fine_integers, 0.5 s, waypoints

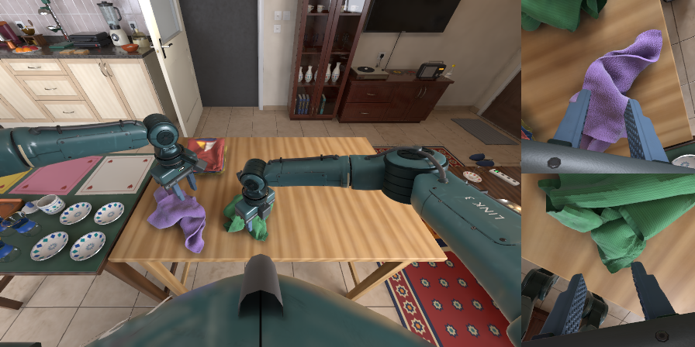R 429 15 894, 0 1 -100, 70 -72 0, 48. L 476 219 985, 0 -1 -100, -82 58 -1, 36. Base. Head 0 45. Camera 111 0 1426, 71 0 -71, 0 -100 0
42923,1474,89403,-29053,-11772,-94,4753,47563,21858,98482,-14465,27873,-126,3620,0,0,0,-3,7868

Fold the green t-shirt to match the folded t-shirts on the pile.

42768,2145,86688,-29238,-11385,-97,4753,46993,22475,98476,-10043,29725,-18,3620,12,13,0,-3,7874
